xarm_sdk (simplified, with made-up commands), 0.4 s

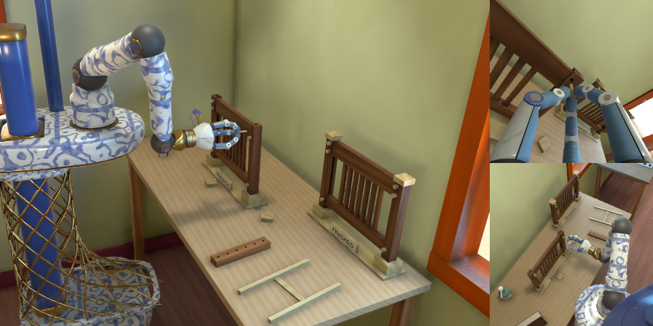R 499 -194 981, 99 12 -2, 12 -96 26, 6, tips 0 -11 146, 11 6 146, -9 5 146. Base. Camera 6 -1686 1635, 30 85 -44, 95 -32 4
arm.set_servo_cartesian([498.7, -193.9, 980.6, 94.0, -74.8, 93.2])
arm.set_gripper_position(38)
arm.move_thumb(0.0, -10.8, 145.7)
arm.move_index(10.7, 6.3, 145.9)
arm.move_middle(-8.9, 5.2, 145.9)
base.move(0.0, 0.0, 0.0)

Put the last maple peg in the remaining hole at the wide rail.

arm.set_servo_cartesian([505.6, -192.9, 981.6, 90.6, -75.1, 96.8])
arm.set_gripper_position(0)
arm.move_thumb(0.0, 4.2, 136.9)
arm.move_index(-9.7, -5.1, 131.7)
arm.move_middle(10.9, -5.7, 132.0)
base.move(0.1, 0.0, 0.0)
